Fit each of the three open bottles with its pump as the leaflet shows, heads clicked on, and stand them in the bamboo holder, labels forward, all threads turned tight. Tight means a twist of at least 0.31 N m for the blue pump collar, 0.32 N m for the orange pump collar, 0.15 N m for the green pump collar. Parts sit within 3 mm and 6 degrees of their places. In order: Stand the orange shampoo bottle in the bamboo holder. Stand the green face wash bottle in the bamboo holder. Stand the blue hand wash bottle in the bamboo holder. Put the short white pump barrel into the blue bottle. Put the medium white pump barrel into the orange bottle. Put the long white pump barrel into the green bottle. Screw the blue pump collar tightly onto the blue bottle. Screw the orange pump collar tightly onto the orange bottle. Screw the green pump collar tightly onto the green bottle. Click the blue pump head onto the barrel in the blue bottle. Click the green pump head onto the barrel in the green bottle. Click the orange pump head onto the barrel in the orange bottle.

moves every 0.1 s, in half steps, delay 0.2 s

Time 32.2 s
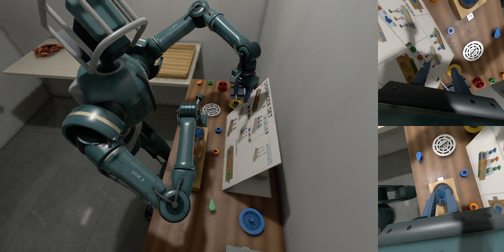C549 R503663392512587549598499478023e484635294 L552645413500600501446499584052e511576473

R498504499498500499529
hold
R500502500
hold
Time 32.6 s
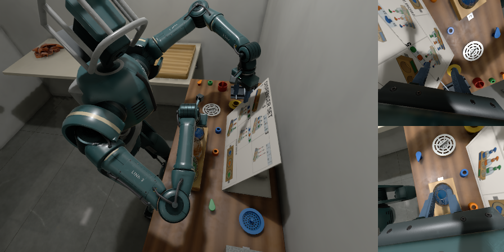C549 R503664392512587548598499478034e483635294 L552645413500600501446499584052e511576473

hold
hold
R501496498
R498476493
R498456487
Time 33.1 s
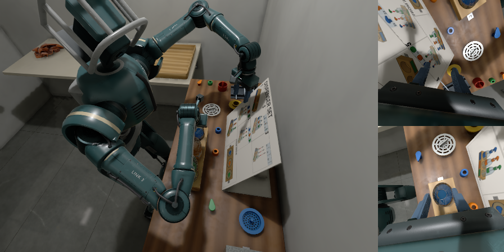C549 R503664392512587548598499478052e483636294 L552645413500600501446499584052e511576473

R504442474495510496500
R513434458492520493500
R524436434488528492500
R535444410486532492500
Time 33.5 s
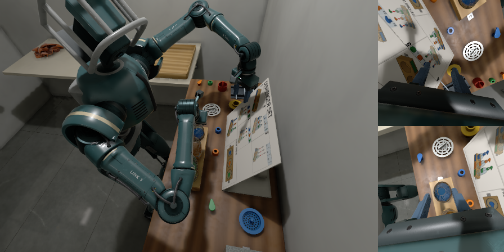C549 R503655389515587546597497475052e484630292 L552645413500600501446499584052e511576473

R541456398484534491500
R543466392482534490500
R546476389481534492500
R546486389481534494500
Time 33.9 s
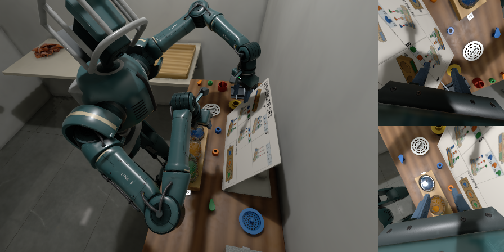C549 R510643371530590532588487454052e480620284 L552645413500600501446499584052e511576473

R545498392481534494500
R540508401483532495500
R527516431486524498500
R515520463492514500500
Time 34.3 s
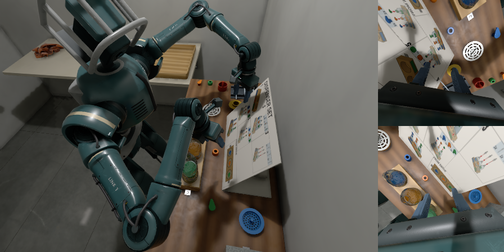C549 R520639346540591510573475436052e471615275 L552645413500600501446499584052e511576473

R507516485496506499500
R501506496498502499500
hold
hold
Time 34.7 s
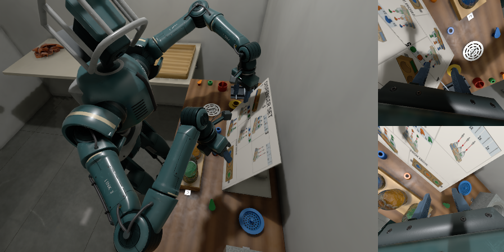C549 R524643336542591499564470429052e468616273 L552645413500600501446499584052e511576473

hold
hold
B499502500
B497507500
B495514500
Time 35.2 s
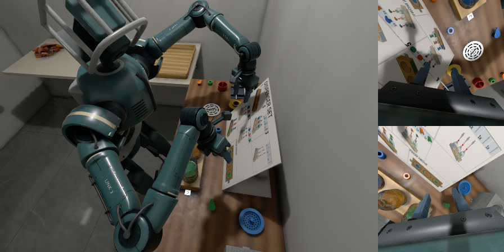C549 R524643336542591499564470429052e468616273 L552645413500600501446499584052e511576473

B493521500
B492526501
B490530501
B489532500
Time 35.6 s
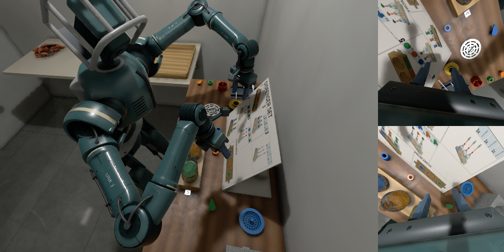C549 R523643342542591499564470429052e467616279 L552645418500600502446498584052e510576479

B489532500
B490530501
B491527501
B493522500
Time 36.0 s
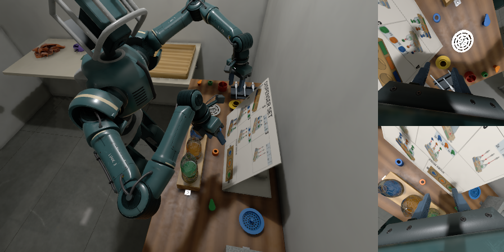C549 R521643356542591499564470429052e465616293 L549645433500600501446499584052e508576493

B495516500
B497509500
hold
hold
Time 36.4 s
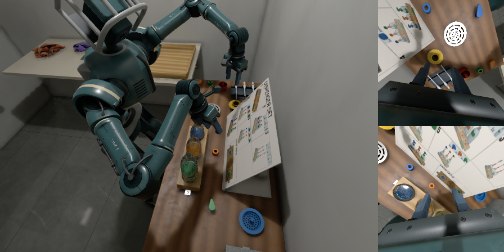C549 R520643367542591499564470429052e464616304 L548645444500600501446499584052e506576504

R522502496502504501500 L513510519501524496497 B500500500
R545502495504508501500 L525524541504550493500
R561502493504512499500 L536534559503568489500
R566502491504512499500 L545538566502580486491
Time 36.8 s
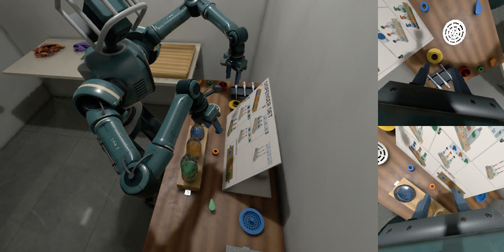C549 R521643367542591499563470428052e464616305 L549645446501600502452499588052e506577506

R555502492504510499500 L546540568501586484500
R539500495502508499500 L546542568499588483496e480536559
R520500498 L544542568496590484500e479540556
L542540563494586486500e478542552
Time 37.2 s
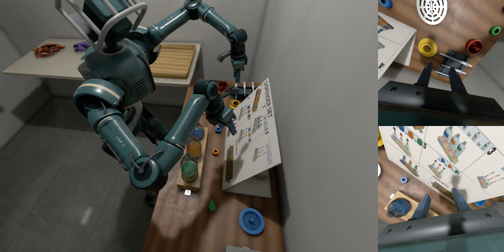C549 R534644366541591498557473422052e469617309 L558654460511599500508499600040e504585517

L535532550493570489500
L526524539494554492500
L519520533495546494500
L520518531495544494497
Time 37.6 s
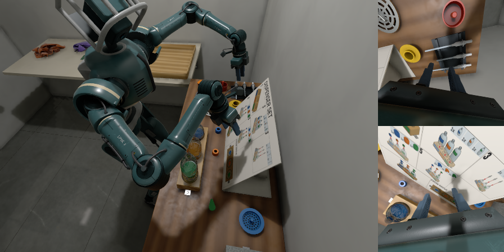C549 R537644366542591498555473421052e470617310 L567662474517598486564500577036e500593528

L520520531493544496500
L520520531493544496500
L519520533493544496500
L517520532493544496500
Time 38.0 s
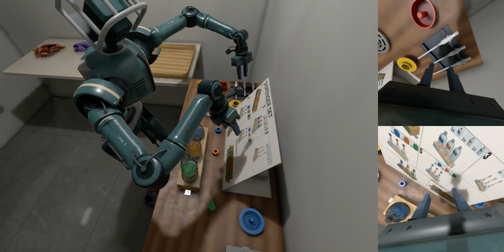C549 R537644366542591498555473421052e470617310 L571667481513596476586501550033e499600530

L516520530492544498500
L516518530494542498500
L516518530494540498500
L517518528494538500500
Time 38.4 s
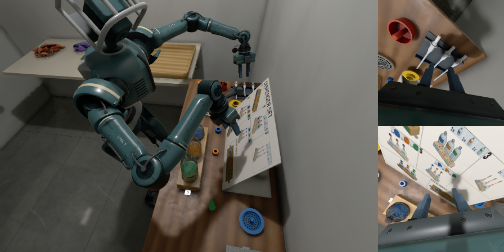C549 R537644366542591498555473421052e470617310 L575671488506594467598501519033e501606529

L513516527494536500500
L510512522494530498500
L507506512498516499500
hold
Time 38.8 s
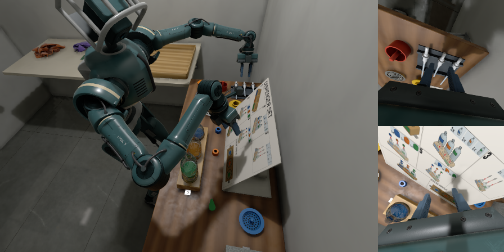C549 R537644365542591498555473421052e470617310 L578675495495592461600501490033e507611521

hold
L499500502500500500500
hold
hold
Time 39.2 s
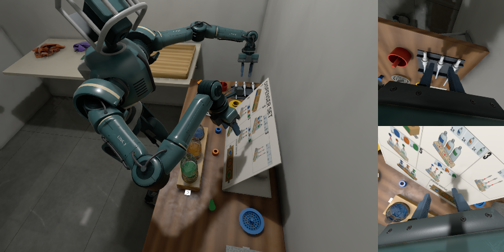C549 R537644365542591498555473421052e470617310 L579676496492592461599501483033e509613517

hold
L500518494
L499534489
L499540489
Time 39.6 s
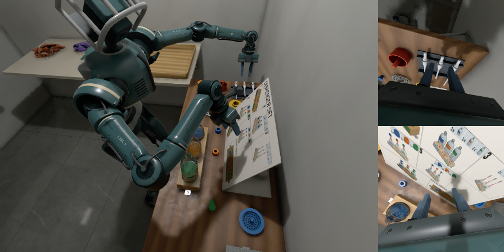C549 R537644365542591498555473421052e470617310 L579676496492592461599501483033e509613517

L500540492
L500538494
L499530496
L499518498
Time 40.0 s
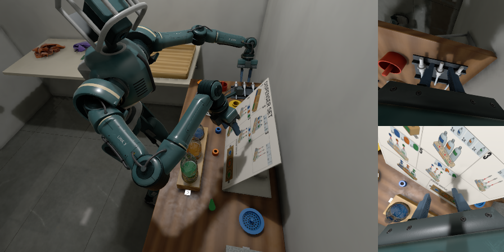C549 R537644365542591498555473421052e470617310 L579686494492592461599501483033e510618514

hold
hold
L501500502500500500474
hold
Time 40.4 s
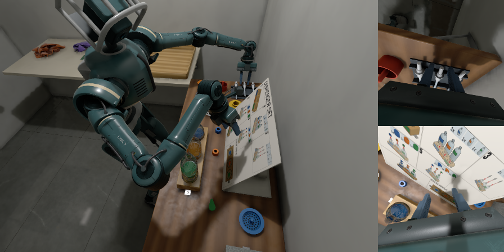C549 R537644365542591498555473421052e470617310 L578688493492592461599501483033e510620514

L500500500
hold
hold
hold
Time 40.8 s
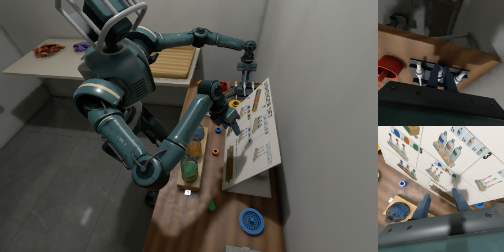C549 R537644365542591498555473421052e470617310 L579688494492592461599501483009e510620513

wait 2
L500476500
L498454499502498501500
L494448492507488498500
L489454482513478498500e477448549
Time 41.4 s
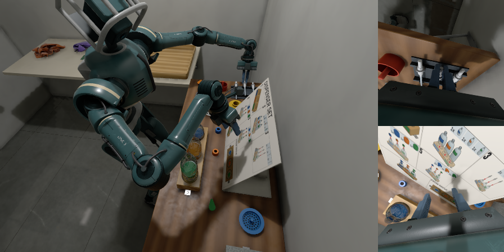C549 R537644365542591498555473421052e470617310 L579685494492592461599501483008e510619514

L480462475516470501500
L474470469516466501500
L472474469516466501500
L472474469518466503500
